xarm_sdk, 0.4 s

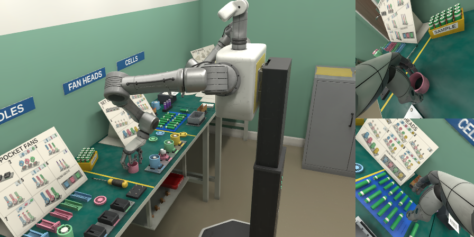R 574 -499 167, 0 0 -100, 96 26 0, 56, tips 13 15 134, 25 87 136, 7 87 136, -11 43 71. L 527 183 39, -1 0 -100, -50 -87 0, 61, tips 12 -12 134, 26 -89 136, 7 -90 135, -11 -43 71. Base. Camera -234 1318 863, 37 -84 -40, -92 -39 -4
right.set_servo_cartesian([573.9, -499.3, 167.3, 179.7, -0.1, 105.2])
right.set_gripper_position(460)
right.move_thumb(12.7, 14.5, 134.0)
right.move_index(25.5, 86.6, 135.9)
right.move_middle(7.0, 87.0, 135.6)
right.move_ring(-10.7, 43.2, 71.1)
left.set_servo_cartesian([527.0, 183.4, 38.6, 179.8, 0.4, -29.9])
left.set_gripper_position(498)
left.move_thumb(12.3, -12.3, 133.8)
left.move_index(25.9, -89.2, 135.7)
left.move_middle(6.8, -89.5, 134.9)
left.move_ring(-10.8, -43.2, 71.4)
base.move(0.0, 0.0, 0.0)

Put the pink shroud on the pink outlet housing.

right.set_servo_cartesian([573.2, -499.2, 167.9, 179.7, -0.1, 105.2])
right.set_gripper_position(461)
right.move_thumb(12.9, 14.1, 134.1)
right.move_index(25.5, 86.5, 135.9)
right.move_middle(6.9, 86.5, 135.5)
right.move_ring(-10.8, 43.6, 70.6)
left.set_servo_cartesian([526.6, 183.9, 38.1, 179.8, 0.1, -30.0])
left.set_gripper_position(463)
left.move_thumb(12.8, -15.8, 133.8)
left.move_index(25.9, -86.2, 134.7)
left.move_middle(6.8, -86.5, 134.9)
left.move_ring(-10.8, -43.2, 71.5)
